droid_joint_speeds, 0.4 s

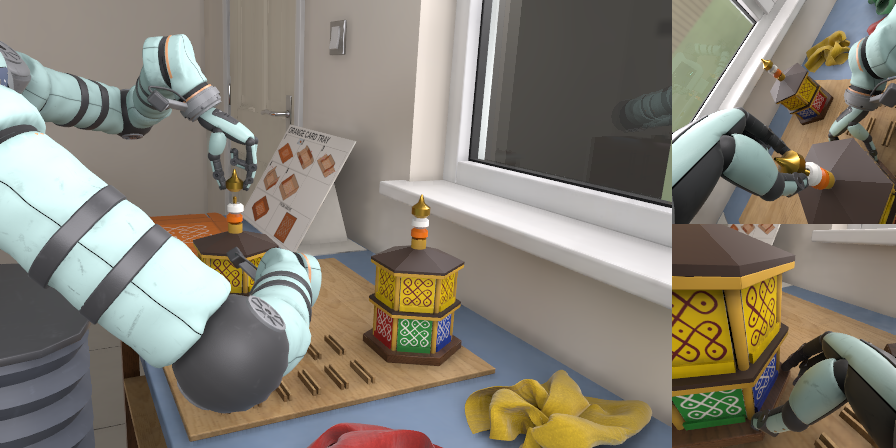R joints 50 33 -62 95 69 -37 55, 447 60 35, -32 59 -74, 87 49 1, 36, tips 13 6 105, 13 72 105, 5 36 62. L joints 64 57 -39 138 94 -112 95, 416 113 246, 0 0 -100, -91 42 0, 13, tips 13 -21 104, 12 -55 106, 5 -38 53. Torso joints 214. Base. Camera 172 -770 415, 41 88 -25, 91 -42 3

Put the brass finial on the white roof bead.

[-0.01, -0.02, -0.02, -0.06, 0.01, 0.04, -0.05, 0.56, 0.000, 0.000, 0.000, 0.000, 0.000, 0.000, 0.000, 0.000, 0.000, -0.01, 0.00, 0.01, -0.01, 0.00, 0.01, -0.02, 1.00, 0.000, 0.000, 0.000, 0.000, 0.000, 0.000, 0.000, 0.000, 0.000, -0.001, 0.000, 0.000, 0.000]
